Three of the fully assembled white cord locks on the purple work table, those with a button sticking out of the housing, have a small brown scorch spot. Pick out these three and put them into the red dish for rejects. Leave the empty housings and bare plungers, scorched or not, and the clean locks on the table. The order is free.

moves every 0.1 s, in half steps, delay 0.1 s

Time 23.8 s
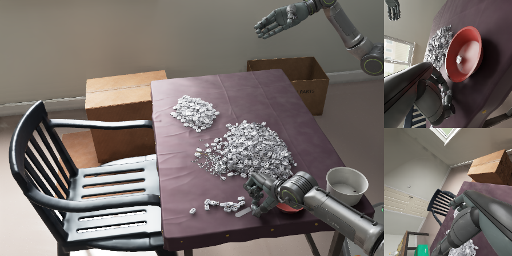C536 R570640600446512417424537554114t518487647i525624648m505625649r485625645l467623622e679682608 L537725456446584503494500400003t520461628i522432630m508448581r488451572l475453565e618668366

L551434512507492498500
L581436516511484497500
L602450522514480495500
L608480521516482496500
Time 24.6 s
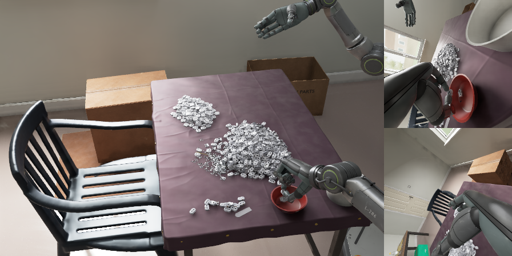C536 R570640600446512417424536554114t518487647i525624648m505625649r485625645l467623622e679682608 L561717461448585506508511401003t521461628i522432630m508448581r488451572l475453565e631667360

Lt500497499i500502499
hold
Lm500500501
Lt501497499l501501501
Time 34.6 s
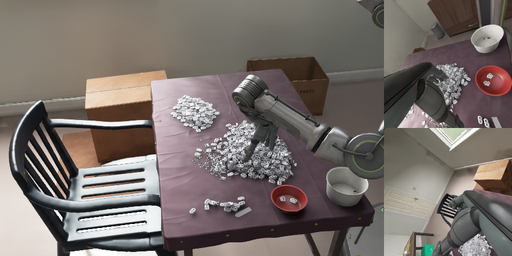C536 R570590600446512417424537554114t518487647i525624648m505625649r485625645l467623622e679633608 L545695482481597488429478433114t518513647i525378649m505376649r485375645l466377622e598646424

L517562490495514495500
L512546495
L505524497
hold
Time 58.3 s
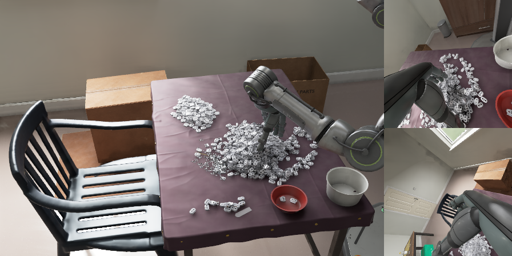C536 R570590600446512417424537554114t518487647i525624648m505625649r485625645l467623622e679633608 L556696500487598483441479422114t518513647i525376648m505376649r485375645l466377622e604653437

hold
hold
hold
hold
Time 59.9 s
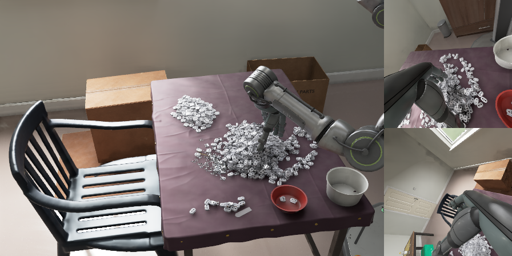C536 R570590600446512417424537554114t518487647i525624648m505625649r485625645l467623622e679633608 L556696500487598483441479422114t518513647i525376648m505376649r485375645l466377622e604653437

hold
hold
hold
hold
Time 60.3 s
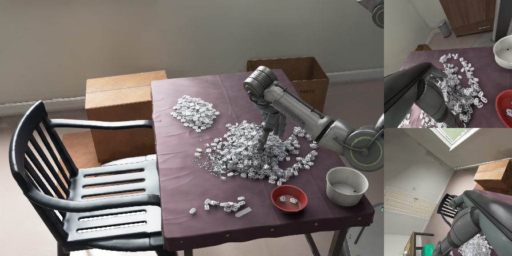C536 R570590600446512417424537554114t518487647i525624648m505625649r485625645l467623622e679633608 L556696500487598483441479422114t518513647i525376648m505376649r485375645l466377622e604653437

hold
hold
hold
hold
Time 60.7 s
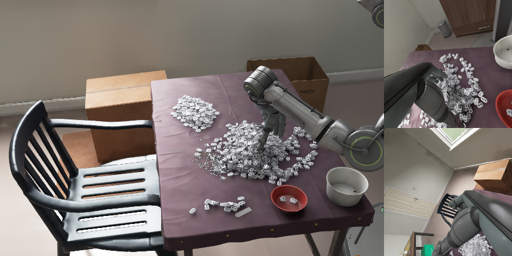C536 R570590600446512417424537554114t518487647i525624648m505625649r485625645l467623622e679633608 L556696500487598483441479422114t518513647i525376648m505376649r485375645l466377622e604653437

hold
hold
hold
hold
hold
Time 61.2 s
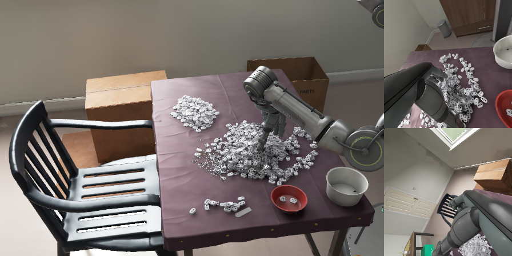C536 R570590600446512417424537554114t518487647i525624648m505625649r485625645l467623622e679633608 L556696500487598483441479422114t518513647i525376648m505376649r485375645l466377622e604653437

hold
hold
hold
hold
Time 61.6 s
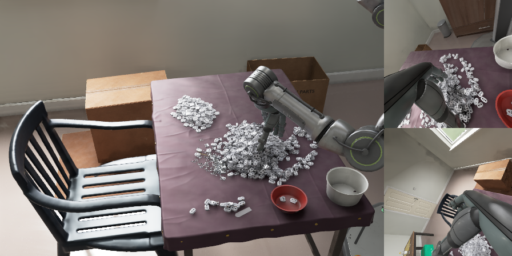C536 R570590600446512417424537554114t518487647i525624648m505625649r485625645l467623622e679633608 L556696500487598483441479422114t518513647i525376648m505376649r485375645l466377622e604653437

hold
hold
hold
hold
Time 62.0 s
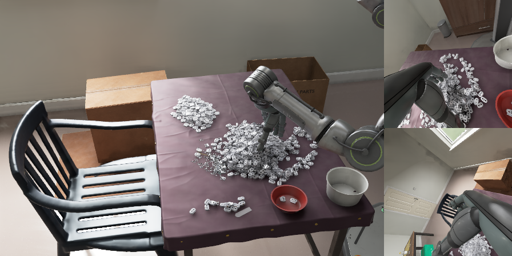C536 R570590600446512417424537554114t518487647i525624648m505625649r485625645l467623622e679633608 L556696500487598483441479422114t518513647i525376648m505376649r485375645l466377622e604653437

hold
hold
hold
hold
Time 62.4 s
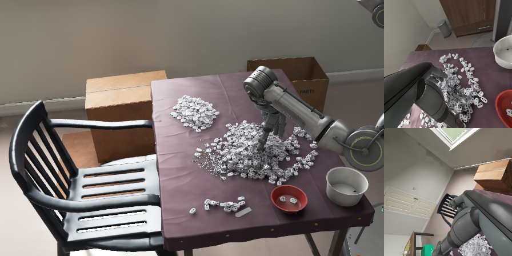C536 R570590600446512417424537554114t518487647i525624648m505625649r485625645l467623622e679633608 L556696500487598483441479422114t518513647i525376648m505376649r485375645l466377622e604653437

hold
hold
hold
hold
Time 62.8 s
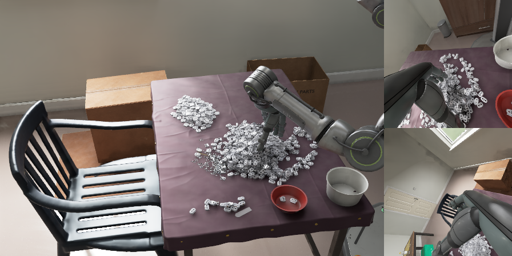C536 R570590600446512417424537554114t518487647i525624648m505625649r485625645l467623622e679633608 L556696500487598483441479422114t518513647i525376648m505376649r485375645l466377622e604653437

hold
hold
hold
hold
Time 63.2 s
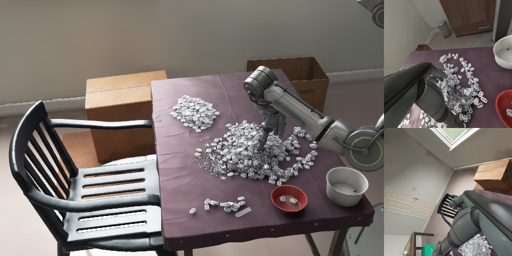C536 R570590600446512417424537554114t518487647i525624648m505625649r485625645l467623622e679633608 L556696500487598483441479422114t518513647i525376648m505376649r485375645l466377622e604653437

hold
hold
hold
hold
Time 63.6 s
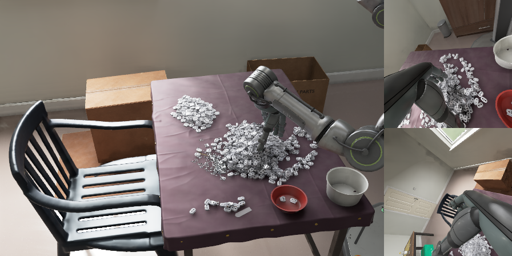C536 R570590600446512417424537554114t518487647i525624648m505625649r485625645l467623622e679633608 L556696500487598483441479422114t518513647i525376648m505376649r485375645l466377622e604653437

hold
hold
hold
hold
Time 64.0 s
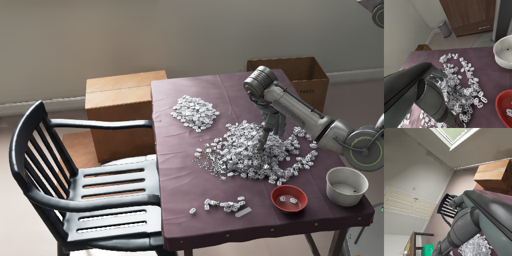C536 R570590600446512417424537554114t518487647i525624648m505625649r485625645l467623622e679633608 L556696500487598483441479422114t518513647i525376648m505376649r485375645l466377622e604653437

hold
hold
hold
hold
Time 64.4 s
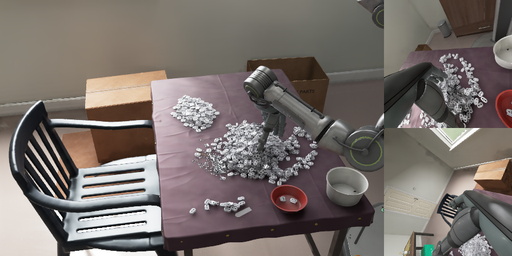C536 R570590600446512417424537554114t518487647i525624648m505625649r485625645l467623622e679633608 L556696500487598483441479422114t518513647i525376648m505376649r485375645l466377622e604653437

hold
hold
hold
hold
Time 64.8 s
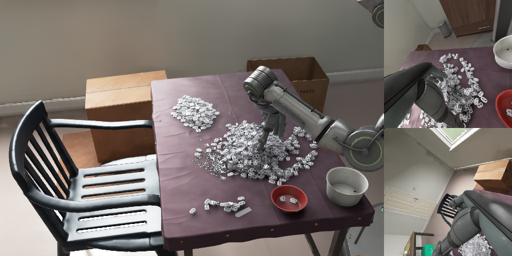C536 R570590600446512417424537554114t518487647i525624648m505625649r485625645l467623622e679633608 L556696500487598483441479422114t518513647i525376648m505376649r485375645l466377622e604653437

hold
hold
hold
hold
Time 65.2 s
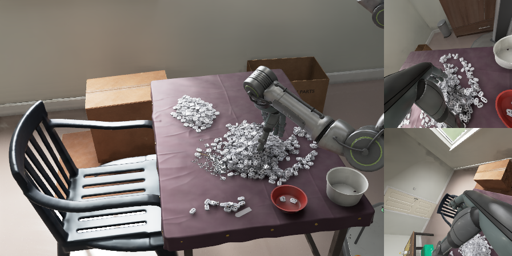C536 R570590600446512417424537554114t518487647i525624648m505625649r485625645l467623622e679633608 L556696500487598483441479422114t518513647i525376648m505376649r485375645l466377622e604653437

hold
hold
hold
hold
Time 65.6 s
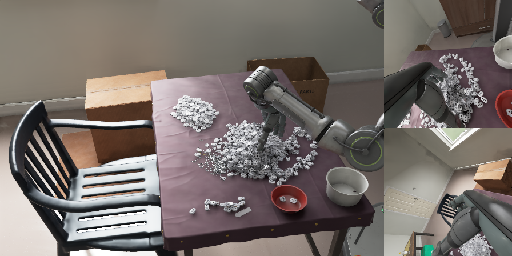C536 R570590600446512417424537554114t518487647i525624648m505625649r485625645l467623622e679633608 L556696500487598483441479422114t518513647i525376648m505376649r485375645l466377622e604653437

hold
hold
hold
hold
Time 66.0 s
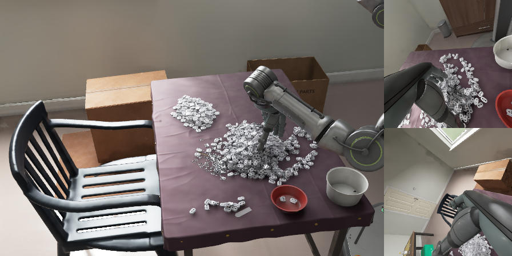C536 R570590600446512417424537554114t518487647i525624648m505625649r485625645l467623622e679633608 L556696500487598483441479422114t518513647i525376648m505376649r485375645l466377622e604653437

hold
hold
hold
hold
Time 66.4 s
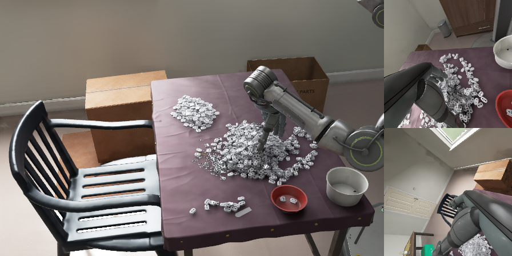C536 R570590600446512417424537554114t518487647i525624648m505625649r485625645l467623622e679633608 L556696500487598483441479422114t518513647i525376648m505376649r485375645l466377622e604653437

hold
hold
L488498490500504500500
L470500481500510500500
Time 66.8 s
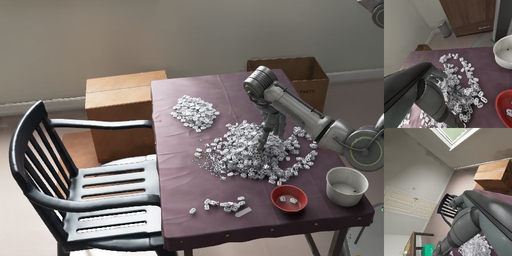C536 R570590600446512417424537554114t518487647i525624648m505625649r485625645l467623622e679633608 L555696500487598484440479422114t518513647i525376648m505376649r485375645l466377622e604653437

L448504469500520500500
L438508462500530500500
L431510458500536500500
L431514458500538500500
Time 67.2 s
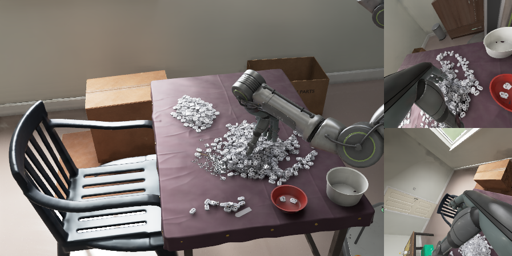C536 R570590600446512417424537554114t518487647i525624648m505625649r485625645l467623622e679633608 L545697494485598486429479432114t518513647i525376648m505376649r485375645l466377622e596648436

L429522458499536502500
L433530459499534502500
L443538466499526502500
L459544476499516502500
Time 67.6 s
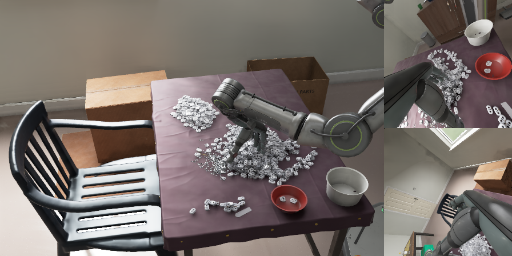C536 R570590600446512417424537554114t518487647i525624648m505625649r485625645l467623622e679633608 L533702487483598489417480448114t518513647i525376648m505376649r485375645l466377622e588642439

L480548488
L499546498
L510546503
L513544506
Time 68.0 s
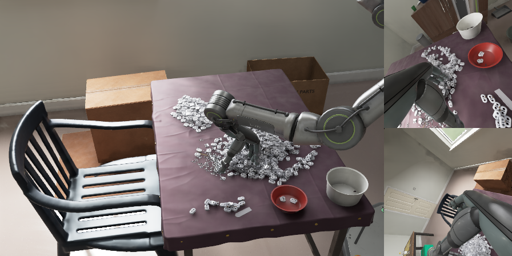C536 R570590600446512417424537554114t518487647i525624648m505625649r485625645l467623622e679633608 L531711485482598489416479450114t518513647i525376648m505376649r485375645l466377622e587641443

L515538506
L518530511500502500500
L535520524500506500500
L554512538499512502500
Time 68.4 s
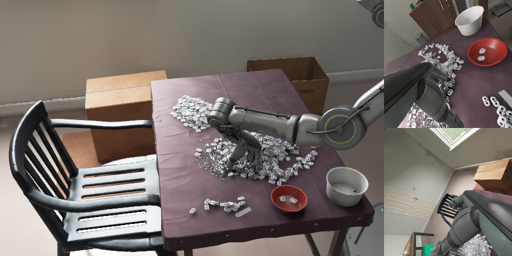C536 R570590600446512417424537554114t518487647i525624648m505625649r485625645l467623622e679633608 L533717487482598490415480451114t518513647i525376648m505376649r485375645l466377622e589643445

L570506546499516502500m500499499
L580502549499518502500m500498499
L585500544m500497499
L590500535
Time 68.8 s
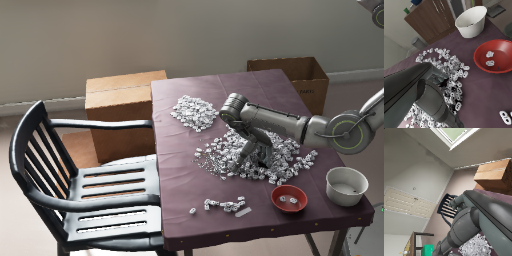C536 R570590600446512417424537554114t518487647i525624648m505625649r485625645l467623622e679633608 L545718495481598492411479459114t518513647i525376648m505376649r485375645l466377622e598650447

L592498527498498499500
L595498524500490500500m500499500
L596498522500478500500
L599498523500468500500
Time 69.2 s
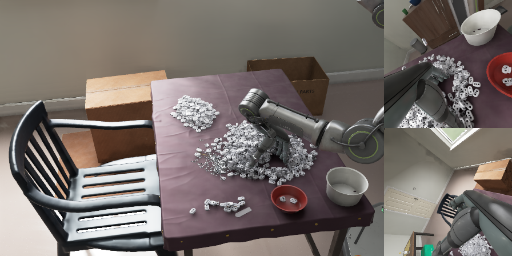C536 R570590600446512417424537554114t518487647i525624648m505625649r485625645l467623622e679633608 L560718500481598490413478455114t518513647i525376648m505375649r485375645l467377622e611657446

L598498529501462498500m499499501
L594498536501460498500
L589500547501458498500
L580500555500456500500m500501500
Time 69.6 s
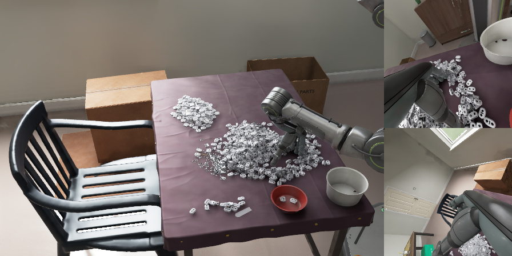C536 R570590600446512417424537554114t518487647i525624648m505625649r485625645l467623622e679632608 L576718505484598486426479437114t518513647i525376648m504374650r485375645l467377622e625664446

L572500563500454500500
L562498569500454500500m501501500
L547498577500456500500
L536498580500460500500
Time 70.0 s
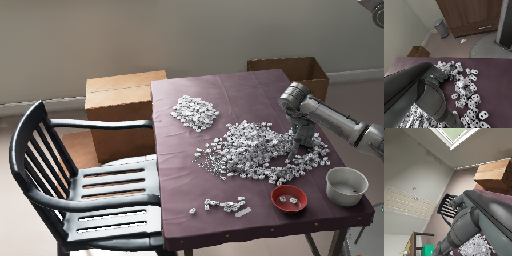C536 R570590600446512417424537554114t518487647i525624648m505625649r485625645l467623622e679632608 L587718517488598482445479419114t518513647i525376648m505376650r485375645l467377622e638667454

L522498585502464501500m500500499
L512498586502466501500
L501498587502472501500
L493498587499478502500
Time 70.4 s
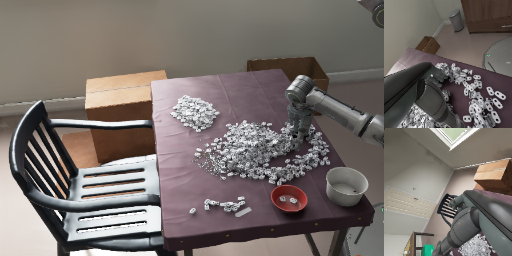C536 R570590600446512417424537554114t518487647i525624648m505625649r485625645l467623622e679632608 L590718531493598480463479409114t518513647i525376648m505376649r485375645l467377622e642667465

L485496585501486502500
L479496585502490501500
L471496583502494501500
L468496580
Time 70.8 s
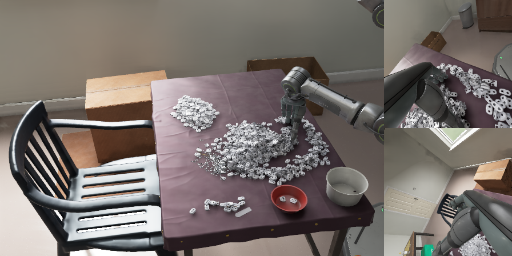C536 R570590600446512417424537554114t518487647i525624648m505625649r485625645l467623622e679633608 L586718546494598480470479407114t518513647i525376648m505376649r485375645l467377622e637663476

L472486563
L481472540
L486456515
L486444492
